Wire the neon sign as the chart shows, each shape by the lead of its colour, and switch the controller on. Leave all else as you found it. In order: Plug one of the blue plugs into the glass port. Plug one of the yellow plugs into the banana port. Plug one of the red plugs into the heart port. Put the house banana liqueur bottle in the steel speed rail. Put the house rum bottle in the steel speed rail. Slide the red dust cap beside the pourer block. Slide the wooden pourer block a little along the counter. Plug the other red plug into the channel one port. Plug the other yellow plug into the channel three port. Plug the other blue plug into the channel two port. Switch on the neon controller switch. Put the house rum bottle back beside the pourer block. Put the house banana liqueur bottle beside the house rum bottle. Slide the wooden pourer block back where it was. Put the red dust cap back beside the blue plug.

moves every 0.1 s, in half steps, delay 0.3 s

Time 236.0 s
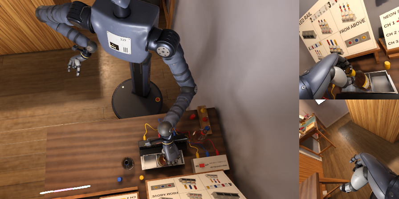C569 R385796413474557422421535551053t515500624i515593625m506543574r490540566l478539559e357732473 L533785276492599486453508588022t515474625i521436626m504439626r488436622l472434609e566764371

hold
Lt502480494i499514496m500508497r500503500l500502500
Lt502479493
L500490500i499515495r500501500
L500480500t502478493m501508497
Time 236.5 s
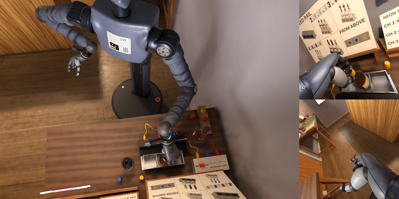C569 R385796413474557422421535551053t515500624i515593625m506543574r490540566l478539559e357732473 L533785276492599486453508588019t515472624i521437626m504439625r488444622l472443609e567764371

L500464500498500501500t502476492i499516494e509488488
L501450502t502473490i499518493m501509496
L501432502t503472489
L499426503
L500428500m501510495
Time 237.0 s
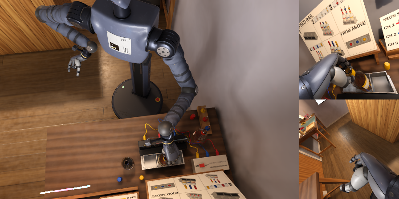C569 R385796413474557422421535551053t515500624i515593625m506543574r490540566l478539559e357732473 L533780276491599486453508588018t515472624i521438626m504440626r488446622l472444609e568763369

L501440502
L501450502
L499464503
L499478503
hold
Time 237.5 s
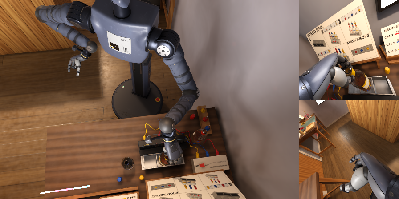C569 R385796413474557422421535551053t515500624i515593625m506543574r490540566l478539559e357732473 L533764276491599486453508588018t515471624i522438626m504439626r488446622l472444609e568759362

hold
hold
L508494502
L518494504
L533492507
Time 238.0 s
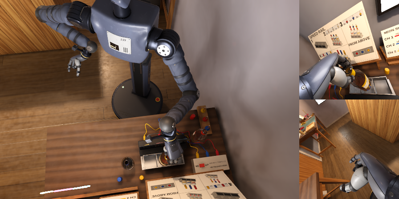C569 R385796413474557422421535551053t515500624i515593625m506543574r490540566l478539559e357732473 L533762276491599486453508588018t515471624i522438626m504439626r488446622l472444609e567758361

L546492509
L563492511
L579492513e547486538
L588492515e548484542
L593490515e542484543
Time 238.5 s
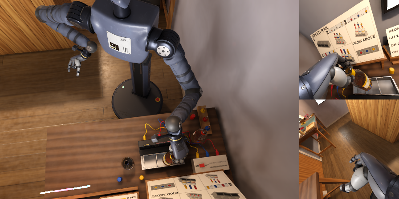C569 R385796413474557422421535551053t515500624i515593625m506543574r490540566l478539559e357732473 L542762277491599486453508588018t515471624i522438626m504439626r488446622l472444609e571758364

L595490514e537486541
L595490514
L593490515
L593490515
L594490516
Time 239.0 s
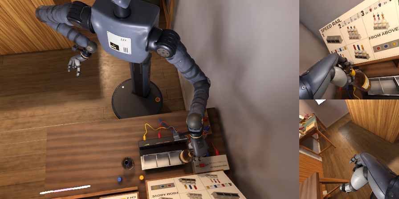C569 R385796413474557422421535551053t515500624i515593625m506543574r490540566l478539559e357732473 L569761281491599486453508588018t515471624i522438626m504439626r488446622l472444609e584754377

L594490516
L594490516
L591490520501500497500
L582490532t505473490i498519493
L573490544
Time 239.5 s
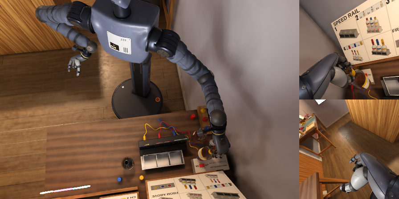C569 R385796413474557422421535551053t515500624i515593625m506543574r490540566l478539559e357732473 L595760285491599486453508588018t515471624i522438626m504439626r488446622l472444609e589751385

L557490557500502500500
L541492569
L522492580499502498500e492514559
L508494587499502498500e487516567
L496494592500504500500
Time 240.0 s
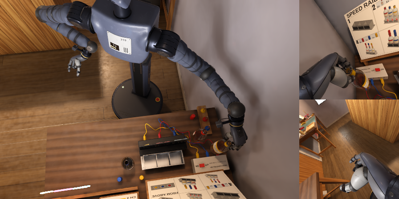C569 R385796413474557422421535551053t515500624i515593625m506543574r490540566l478539559e357732473 L612759295491599486454508589018t516471624i522438626m504440625r488446622l472444609e590751391

L489494591
L484494591503504501500t502472490
L479496590503504501500
L470498581500504500500
L461498570500504500500
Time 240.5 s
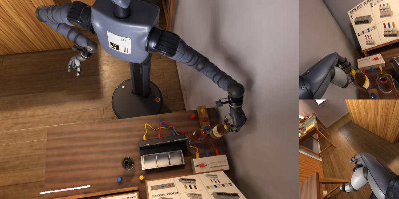C569 R385796413474557422421535551053t515500624i515593625m506543574r490540566l478539559e357732473 L613758318491599486456509590018t516471624i522438626m504440625r488446622l472444609e585756409

L451498552
L442500535501504502500
L436504517
L436508504
L442514494
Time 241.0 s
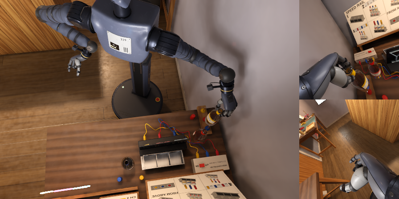C569 R385796413474556422421535551053t515500624i515593625m506543574r490540566l478539559e357732473 L604759337491599486459509591018t516472624i522438626m504440625r488446622l472444609e575760424

L451518491
L463524491
L475526491500498500500
L484524493
L491518496500498500500
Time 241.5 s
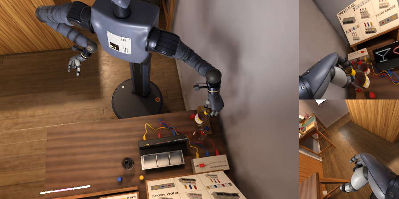C569 R385796413474557422421535551053t515500624i515593625m506543574r490540566l478539559e357732473 L588764336491599486460509591018t516472624i522438626m504440625r488446622l472444609e565764428

L496512497500498500500
L497506499
L498500501
hold
hold
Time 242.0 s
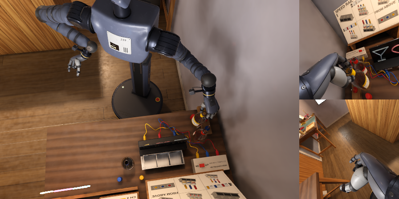C569 R385796413474557422421535551053t515500624i515593625m506543574r490540566l478539559e357732473 L586770335491599487458508591018t516472624i522438626m504440625r488446622l472444609e562766429

L500500500
L499504498t502472489m501509496
L498510497
L497514495
L498526497
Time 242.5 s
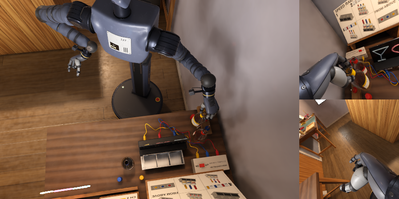C569 R385796413474557422421535551053t515500624i515593625m506543574r490540566l478539559e357732473 L586771335491599487458509590018t515472624i522438626m504440625r488446622l472444609e561767429

L500536500
L499540503
L499538503
L498528501
L498516501
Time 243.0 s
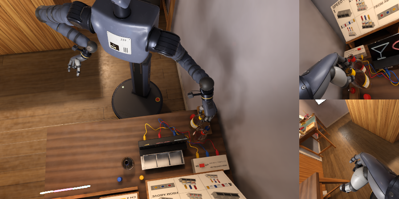C569 R385796413474557422421535551053t515500624i515593625m506543574r490540566l478539559e357732473 L586779334491599487458508591018t515471624i522438626m504440626r488446622l472444609e557768430

L498508501
L498504501
hold
hold
L501496502
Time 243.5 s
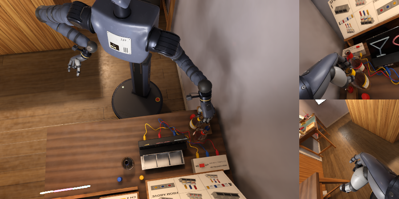C569 R385796413474557422421535551053t515500624i515593625m506543574r490540566l478539559e357732473 L585786334491599486458509591018t515471624i522438626m504439626r488446622l472444609e553768432

hold
L501500502t501480494i499514495m500508497
L498502501t500493498i499505498m500503499
Lt500501500i500499500m500499500r500499500l500499500
Lt500502500i500498500m500498500r500497500l500497500
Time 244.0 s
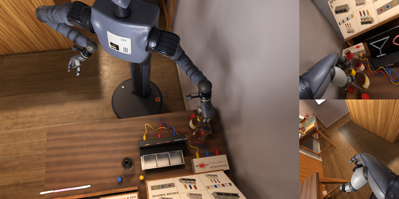C569 R385796413474557422421535551053t515500624i515593625m506543574r490540566l478539559e357732473 L585786334491599486458509591018t515471624i522438626m504439626r488446622l472444609e553768432

Lt500503500i500497500m500497500r500496500l500496500
Lt500504500i500497500m500496500r500495500l500495500
Lt500510500i500489499m501487499r500481500l500484500
Lt500511500i500487499m500485499r500484500l500481500
L500498500
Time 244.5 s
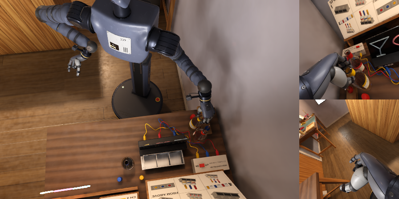C569 R385796413474557422421535551053t515500624i515593625m506543574r490540566l478539559e357732473 L585786334491599486458509590024t515475624i522434626m504436626r488443622l472440609e553768432

L500490500i499496500r500492500l501492500
L500476500t500501500m500499500
L502454499l500498500
L500440500
L500444500
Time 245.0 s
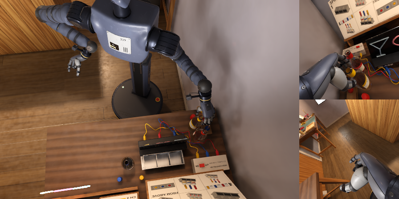C569 R385796413474556422421535551053t515500624i515593625m506543574r490540566l478539559e357732473 L585785334491599486458509590050t515486624i521421625m504421625r488423622l472420609e553768432

L500460500
L500478500
L500492500
hold
hold
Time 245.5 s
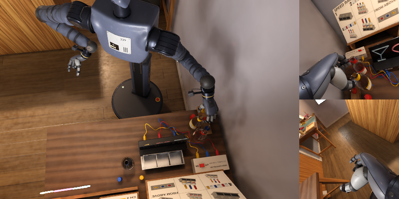C569 R385796413474556422421535551053t515500624i515593625m506543574r490540566l478539559e357732473 L585772334491599486458509590050t515486624i521421625m504421625r488421622l472418609e560767429

hold
Lt500502501i499496501m500505498r500501499
Lt500510501i498487501m500518489r500514494l501507500
Lt500519500i496479499m501530471r501534476l504527492
Lt501522498i496480498m502528459r502535458l507541471
Lt501516498i497487498m501514466r502522457l505532456
Lm501505480r501505473l502513463
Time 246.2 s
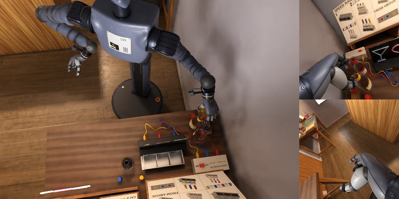C569 R385796413474556422421535551053t515500624i515593625m506543574r490540566l478539559e357732473 L585772334491599486458509590054t515492625i519412627m504434617r488431618l473424609e561767429

Lm501501492r501501490l500501480
hold
Lr500500498l500499497e492506493
Lm500500499r500499496e468524472
Lr500499497e447538450
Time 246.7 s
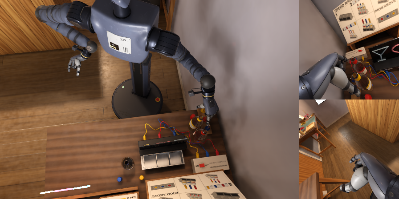C569 R385796413474556422421535551053t515500624i515593625m506543574r490540566l478539559e357732473 L585772334491599486458509590070t515512623i516397625m506456575r490460570l479462562e561767429

Le439542436
Le438536429
Le437528425
Le439522424
Le444516421
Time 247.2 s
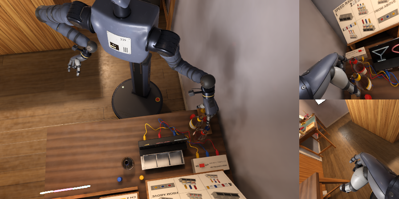C569 R385796413474556422421535551053t515500624i515593625m506543574r490540566l478539559e357732473 L585772334491599486458509590070t515512623i516397625m506456574r490460566l478461560e551773420

Le446510420
Le450502418
Le451496417
Le454490418
Le459484418
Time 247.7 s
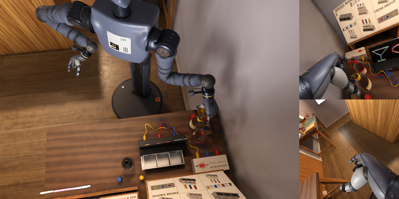C569 R385796413474556422421535551053t515500624i515593625m506543574r490540566l478539559e357732473 L585772334491599486458509590070t515512623i516397625m506456574r490460566l478461560e532779394

Le464480419
L503502505501496502500t499493501i499507501e475482443
L508504518498488505500t499489501i499512501e489494484
L515506535496480509500t500487501i500511500
L521510550494472515500t500494501i500502500r500500499
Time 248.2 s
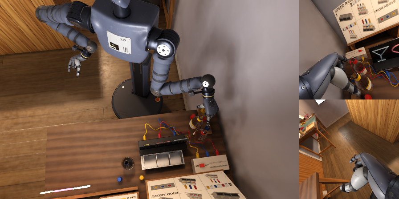C569 R385796413474556422421535551053t515500624i515593625m506543574r490540566l478539559e357732473 L585772334491599486458509590070t515512623i516397625m506456574r490460566l478461560e523776377

L524512555493468516500t500499500i500497499
L524514555493468516500t500497500i500503500e500496491
L523516554493468516500t501484500i501516500m500500498r500500498l501500498e500492479
L522520552491466517500t500500499i500500499m500500501r500500501l501500500e499494482
L522526552493466516500t500496500i500503500m500500501r500500501e496492481
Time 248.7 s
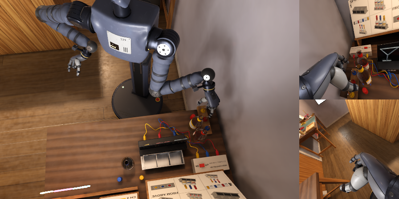C569 R385796414474556422421535551053t515500624i515593625m506543574r490540566l478539559e357732473 L590774345484596478438507578053t515499625i515407626m506456574r490460566l478461560e521775375

L519534551492466514500t499506499i499493499m500500501e493490479
L517544548493466513500e488488475
L514554545492464511500e486482462
L511564540493464508500i500499500e484476454
L510576534492464507500e479476459
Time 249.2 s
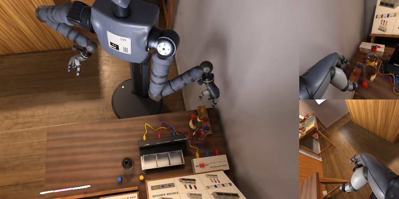C569 R385796413474556422421535551053t515500624i515593625m506543574r490540566l478539559e357732473 L595782358479591464416502554045t515494624i515412626m506456574r490460566l479461560e520773369

L509584532491464505500e483478461
L506588531493464504500e486482471
L506588531493462504500e488488482
L506588531493462504500e491492489
L505584529493464504500e490500503
